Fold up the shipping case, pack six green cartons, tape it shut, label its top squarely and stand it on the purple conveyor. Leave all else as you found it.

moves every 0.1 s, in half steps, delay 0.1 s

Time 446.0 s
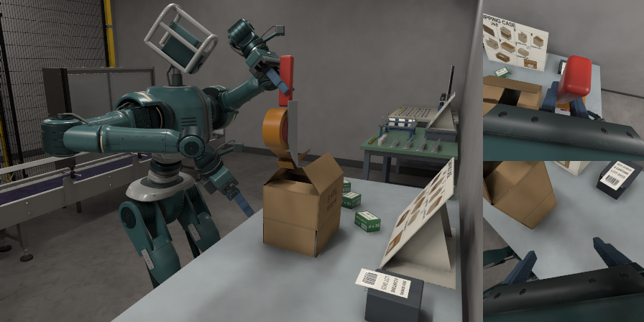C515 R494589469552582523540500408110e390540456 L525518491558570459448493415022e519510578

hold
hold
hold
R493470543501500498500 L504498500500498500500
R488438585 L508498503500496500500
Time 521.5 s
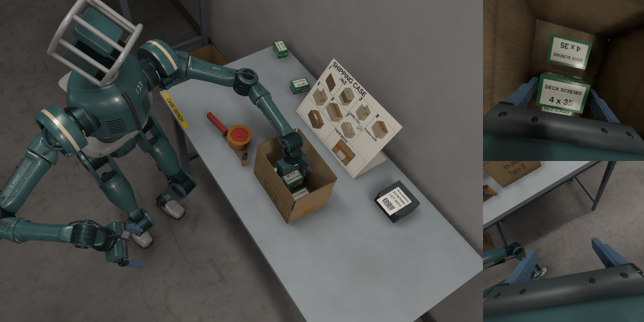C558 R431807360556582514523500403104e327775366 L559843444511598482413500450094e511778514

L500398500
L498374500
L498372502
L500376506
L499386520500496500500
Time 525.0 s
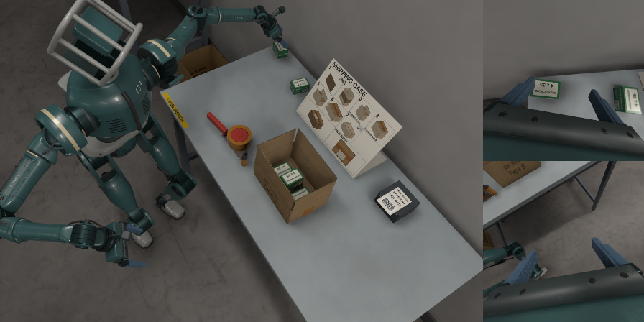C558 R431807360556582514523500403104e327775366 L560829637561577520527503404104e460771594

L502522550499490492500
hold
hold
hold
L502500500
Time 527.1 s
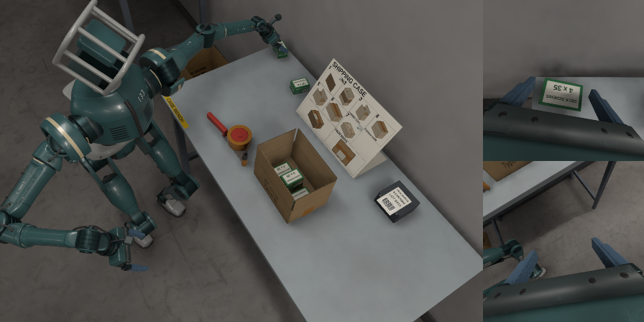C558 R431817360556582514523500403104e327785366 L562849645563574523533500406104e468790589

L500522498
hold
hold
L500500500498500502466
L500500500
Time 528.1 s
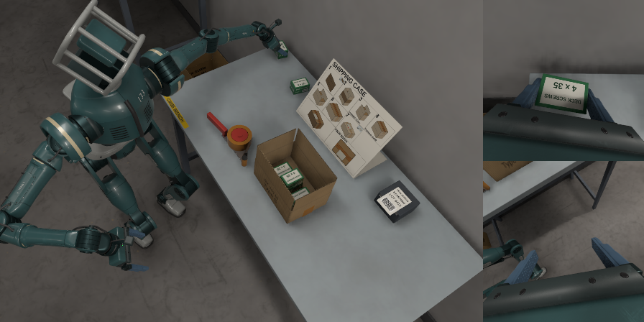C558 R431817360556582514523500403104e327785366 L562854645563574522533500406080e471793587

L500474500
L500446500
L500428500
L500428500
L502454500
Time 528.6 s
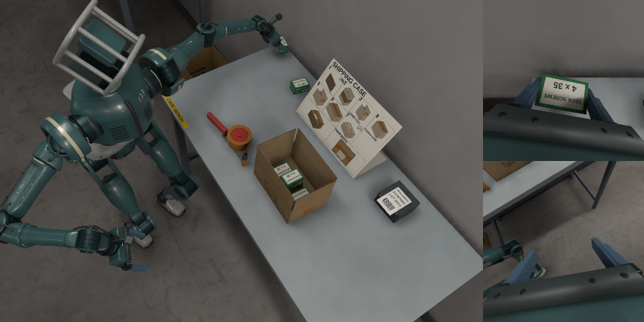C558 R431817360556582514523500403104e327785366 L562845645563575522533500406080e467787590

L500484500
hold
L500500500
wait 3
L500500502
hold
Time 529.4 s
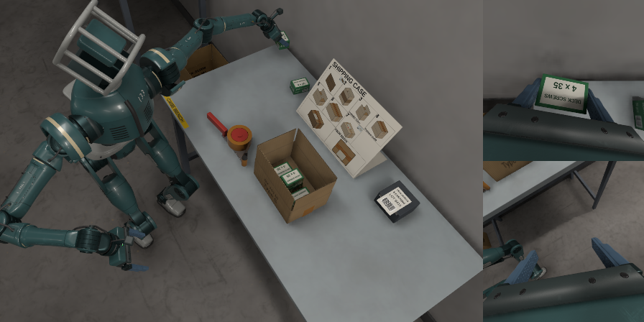C558 R431817360556582514523500403104e327785366 L562839645563574522533500406080e466784591

hold
hold
L503474454500508502500e467488514
L505450408500518504500
L504438390500522504500
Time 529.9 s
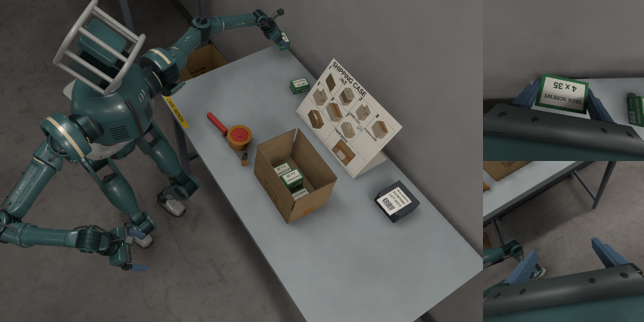C558 R431817360556582514523500403104e327785366 L562834636563575518527501404080e460781594

L506440390500522504500
L508440390500522506500
L506440390500522506500e488478505
Re500500500 L506440390498522506500e494486502
L506440390498522506500e500486500
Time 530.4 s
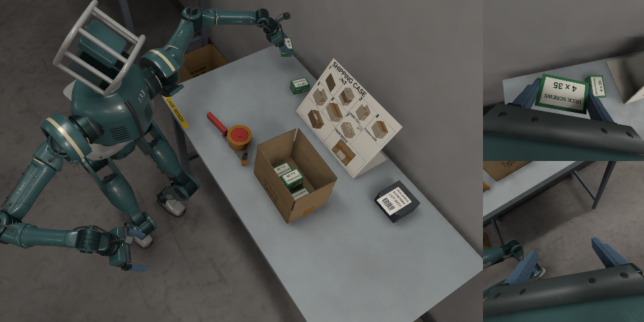C558 R431817360556582514523500403104e327786366 L563818606562578506507502400080e455774596

L506438388500522504500e510486499
L506442388500522504500
L506442388498522506500
L506446388500522506500
L507456384500522504500
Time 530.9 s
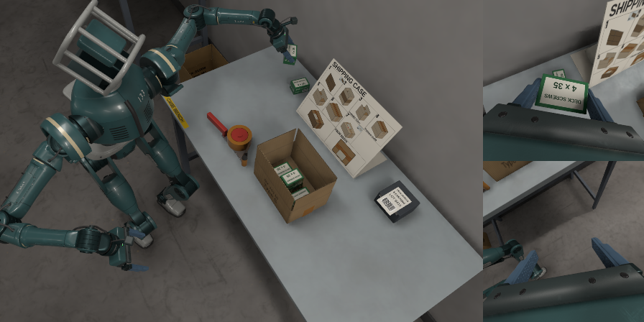C558 R431817360556582514523500403104e327786366 L564803579558581494489501401080e458770595

L507466380498522502500e543504485
L507480378498524502500
L507490376498524502500
L505498376498522502500
L505498374498522500500
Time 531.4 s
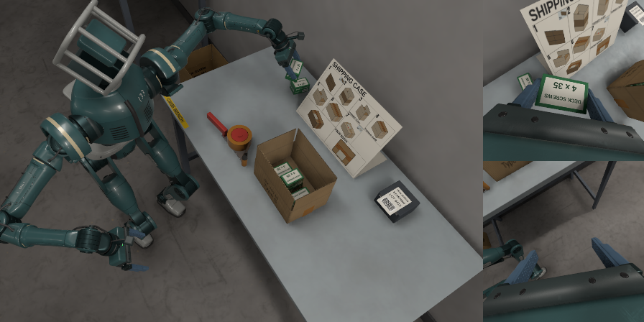C558 R431817360556582514523500403104e327785366 L566798542553582480466500406080e473770589

L507498374498522498500
L507498376498522498500
L505498376498522500500
L505498376498522498500
L505498376498522498500
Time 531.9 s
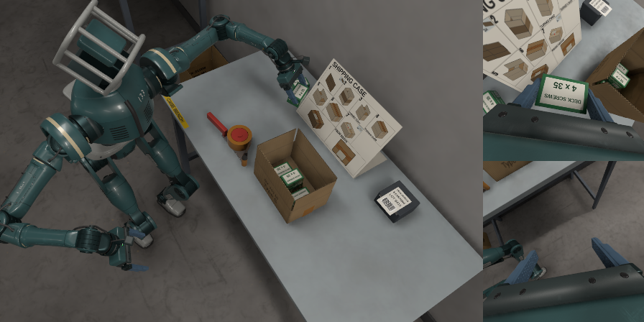C558 R431817360556582513523500403104e327785366 L567797512549582470449499414080e486770580

L505498376496522498500
L505498376496522496500
L505498376496522494500
Re500502500 L505498376496522496500e548500425
L505498376496522496500e544496421
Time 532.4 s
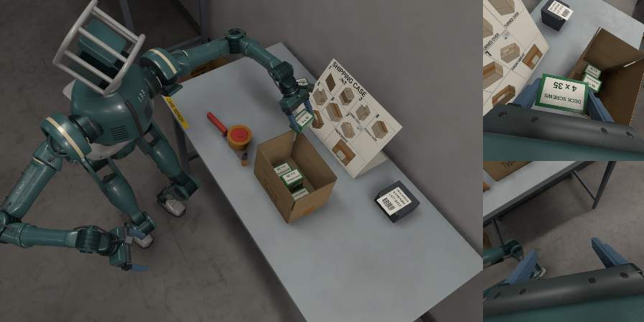C558 R431817360556582513523500403104e327785366 L568797478544579458432499427080e501772563

L505494376496522494500
L505496378496520496500
L505498378496520496500
L505498378496522494500
L504496386496520494500
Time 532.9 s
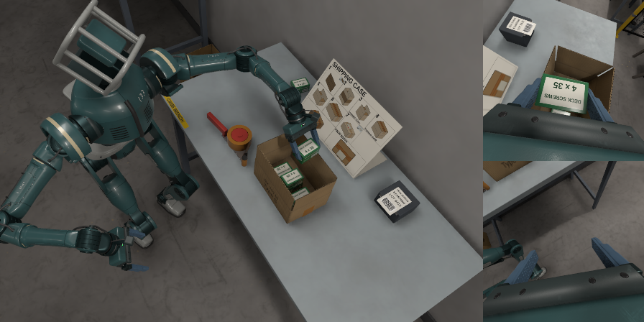C558 R431817360556582513523500403104e327785366 L569797440536576446417500444080e513772533

L503496404496516496500
L502496444496510498500
L501498482
L502498502
hold
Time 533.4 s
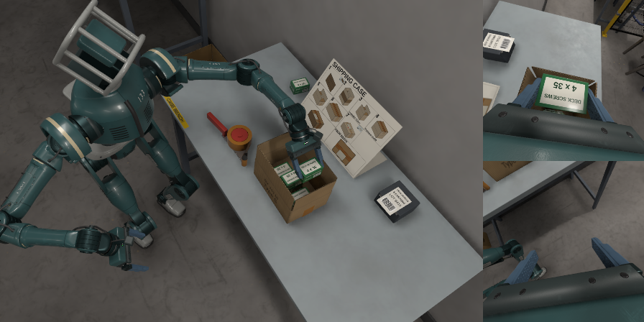C558 R431817360556582514523500403104e327785366 L569797427533574442413500451080e513772521

hold
hold
Re500502500 Le500486502
Le500470506
Le500462506
Le498460506
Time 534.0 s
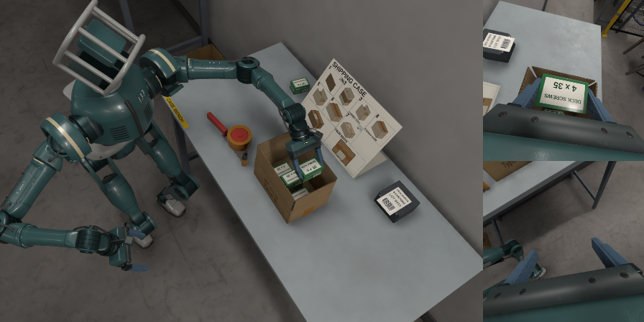C558 R431817360556582514523500403104e327785366 L569797427533574442413500451080e513767523

L500498502e496462506
Le496462502
L500496500e494460500
Le494462496
Le492462495
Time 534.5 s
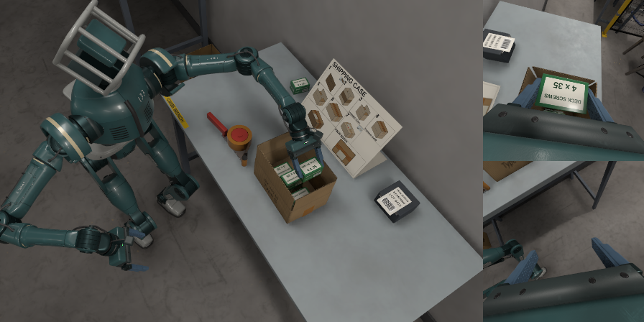C558 R431817360556582514523500403104e327786366 L569797427533574442413500451080e512759523

L500498500e493462491
Le490464493
L500498502500500498500e488460493
Le489462489
L500496500e489466487
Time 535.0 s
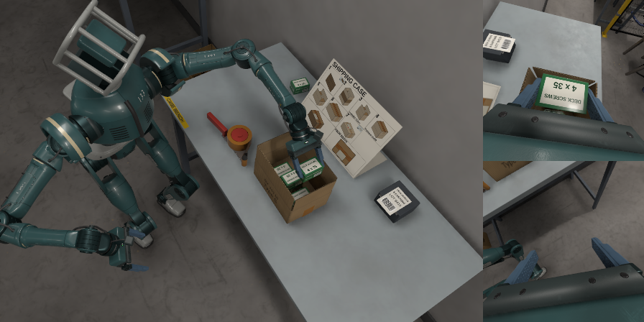C558 R431817360556582514523500403104e327786366 L569797427533574442413500451080e510749521

Le493478489
hold
hold
hold
L498536500e510526505
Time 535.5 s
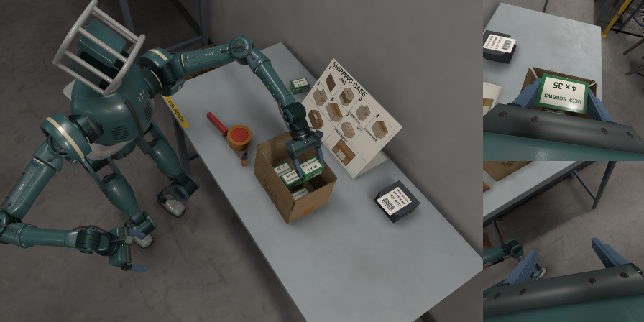C558 R431817360556582514523500403104e327786366 L569797427533574442413500451080e508744520

L496574502e517550509
L500592502e517562511
L500584500e514554501
L500584500
L500584500
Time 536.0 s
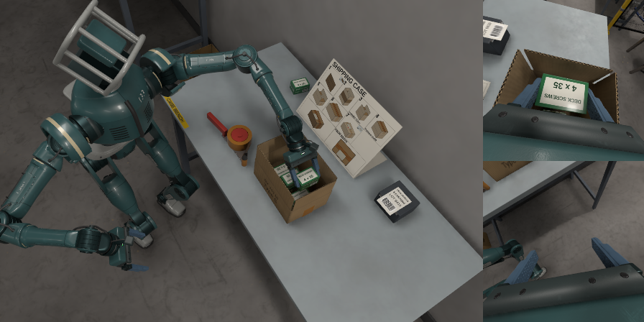C558 R431817360556582514523500403104e327786366 L569817427533574442413500451080e512755521

L500584500
L500578500
L500564502
L498548500
L498534500
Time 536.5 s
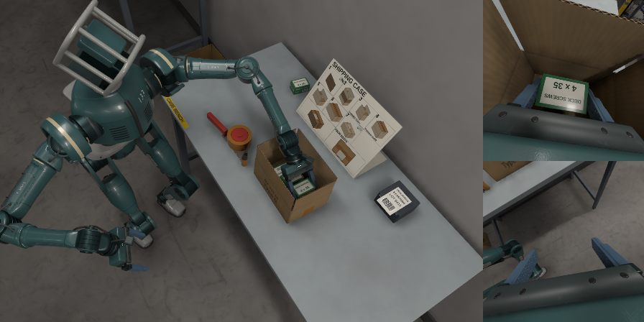C558 R431817360556582514523500403104e327786366 L569838427533574442413500450080e513767517

L500524500
L500512500
hold
hold
hold
L500500502502502500514
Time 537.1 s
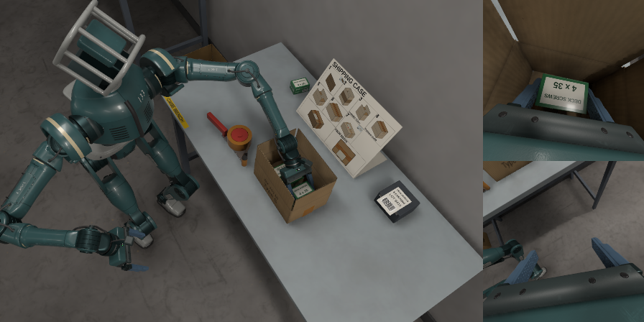C558 R431817360556582514523500403104e327786366 L569842427533574442413500450080e513769516

hold
L502500500500500500500
hold
L500500500
hold
hold
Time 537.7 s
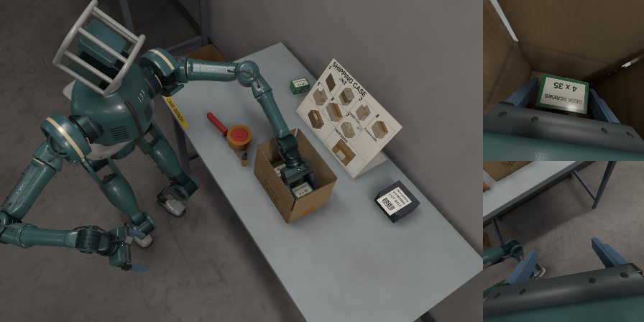C558 R431817360556582514523500403104e327786366 L569842427533574442413500451094e513769516

hold
R500494500 L500496500
R500482500e500480500 L500482500e500478498
R500466500e498460500 L500466500e500460496
R500458500e500454500 L500456500e500454498
R500458500e500458500 L500458500e500458500
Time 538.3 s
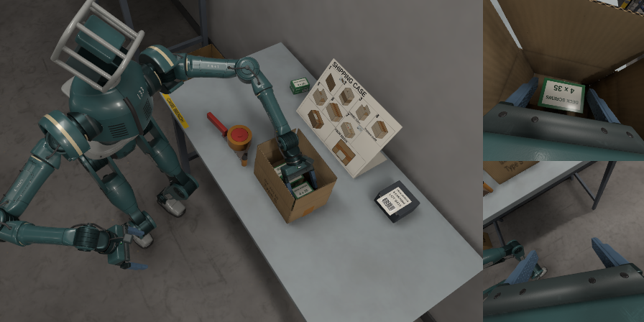C558 R431812360556582514523500403104e327781366 L569836427533574442413500451094e513764516

R500466500e500464500 L500466500e500464500
R500482500e500478500 L498482500
R500494500
hold
hold
hold
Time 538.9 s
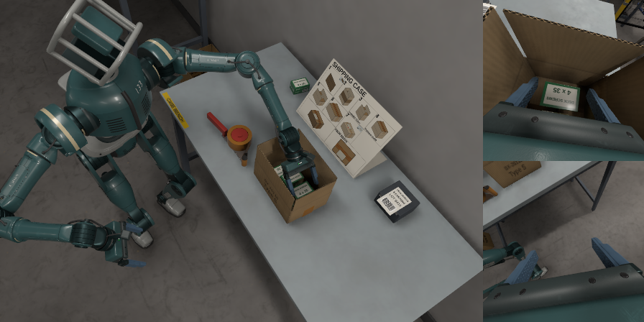C558 R431806360556582514523500403104e327774366 L569830427533575442413500451094e513757516

L500448500
L502396500
L500372500
L497382508500496502500
L499410546497484512500
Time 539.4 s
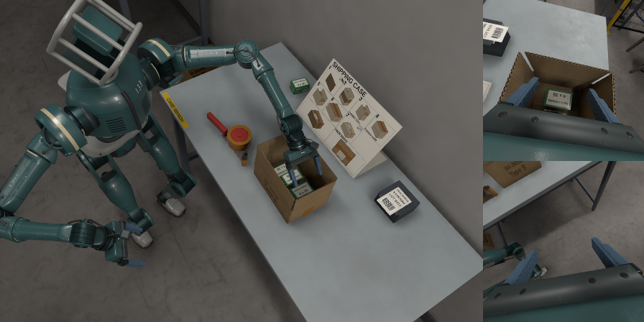C558 R431806360556582514523500403104e327774366 L569809427533574442413500451094e513748519

L496444588496472524500e490480579
L493468616494464530500
L491480622494460532500e481508601
L491484624494458532500e477518597
L491484624494458532500e471518590
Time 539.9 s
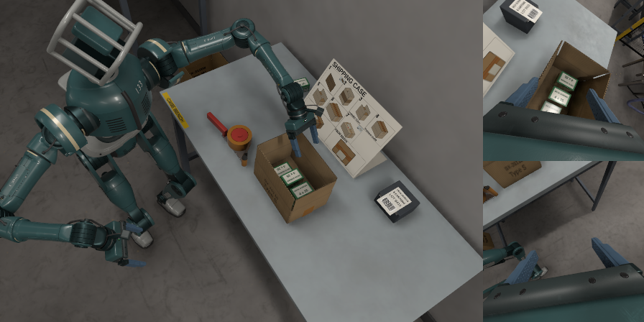C558 R431806360556582514523500403104e327774366 L568796453532580448434480428094e509743541

L491484626494458534500
L489486626496458534500
L485488625496458532500
L481492625496456530510
L477496625496454528500
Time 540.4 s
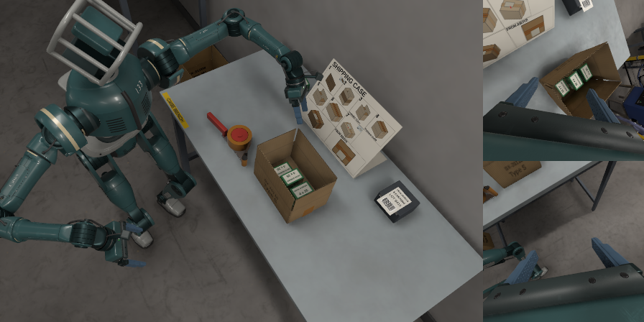C558 R431806360556582514523500403104e327774366 L564792490526586457480461410100e497752568

L473500622498454526500
L471504624498454526500
L469504624498454526500
L467504624500452526500
L465504624500452526500e462552525
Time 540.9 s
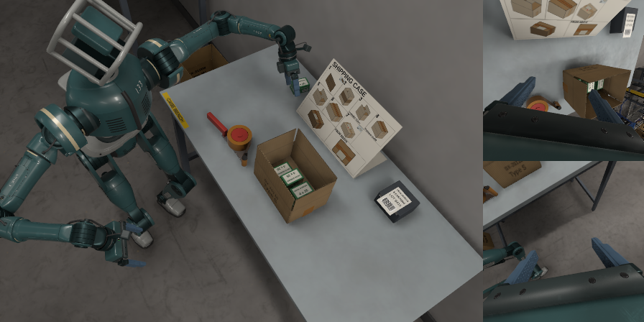C558 R431806360556582514523500403104e327774366 L557791520523590464524459412104e487763579

L465504622500454524500e462550521
L465508620498454524500e465542517
L463520622500452524500e460532519
L461530619500450522500e452518525
L459540615503448520500e442498532
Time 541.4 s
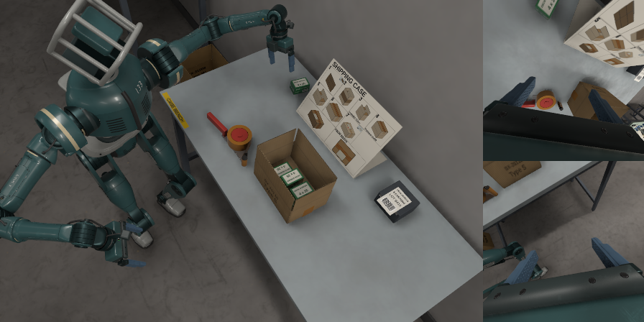C558 R431806360556582514523500403104e327774366 L548794553517595472567468433104e476776586

L458546613505450518500e433482535
L458550609505452518500e440480530
L458552609505450518500e446486522
L458552607505450516500
L456552607505450514500
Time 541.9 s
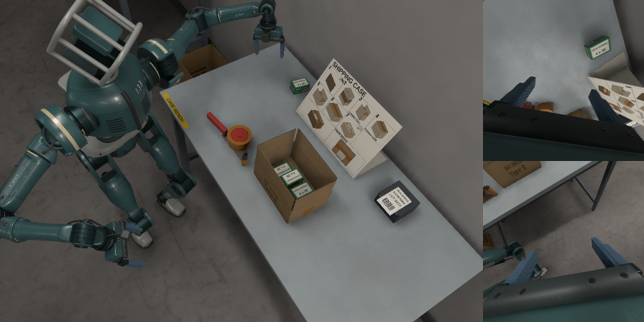C558 R431806360556582514523500403104e327774366 L537807583511598482594484471104e460773594

L456552607505450512500
L458552607507450511500e470512504
L458552605507450511500
L456554605507450509500
L456552607509450509500
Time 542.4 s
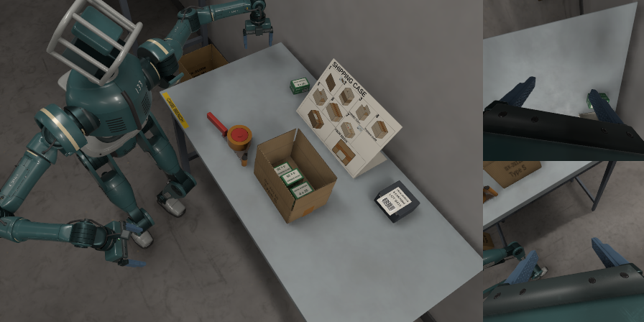C558 R431806360556582514523500403104e327774366 L526821613507599491598495518104e452775596

L456550605509450511500e508502499
L458550605509450511500e521506493
L461548597507452509500
L475528560506470504500
L493508520
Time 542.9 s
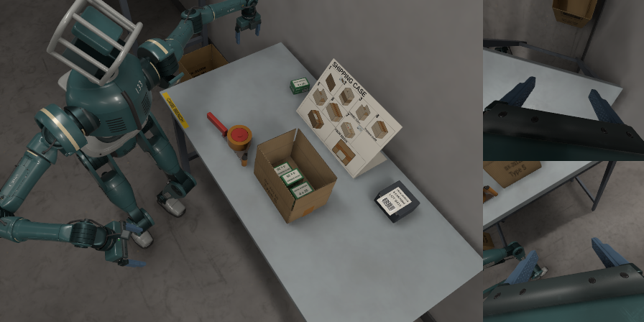C558 R431806360556582514523500403104e327774366 L514835641500600500580500560104e456775595

hold
hold
hold
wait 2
L502500500
hold
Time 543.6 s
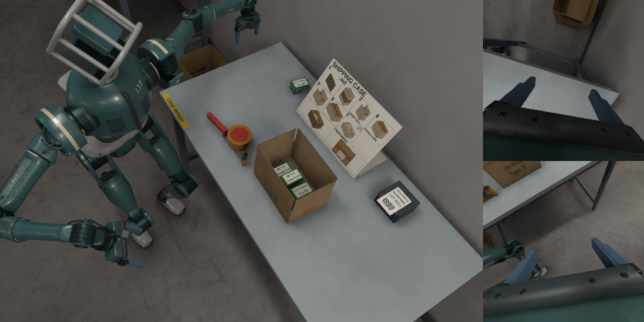C558 R431806360556582514523500403104e327774366 L515835641500600501580500560104e456775595

L502500498
hold
L500500500
B503501496
B511503483
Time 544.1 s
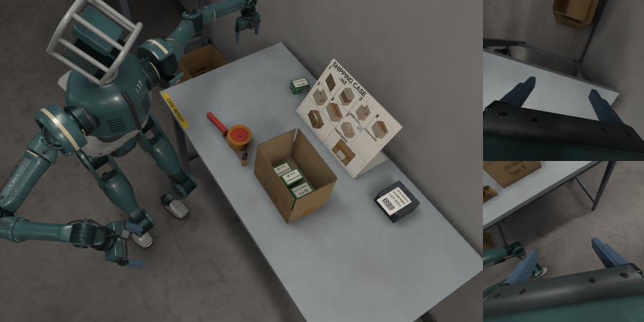C558 R430805360556582513523500403104e327774366 L516835640500600500580500560104e456775594

B522507465
B532510450
B538511441
B540511437
B539511439
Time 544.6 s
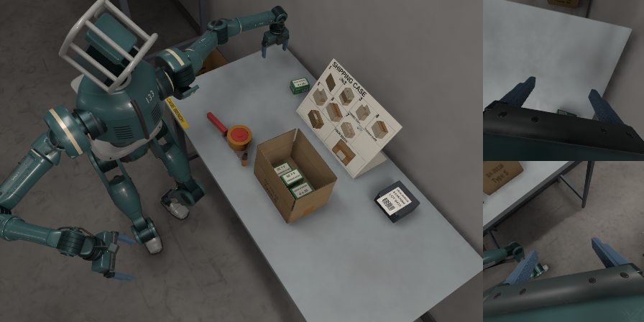C558 R423806348557582504507500400104e323774370 L553835611500600500589500546104e482775578

B533510447
B524507461
B513504479
hold
hold
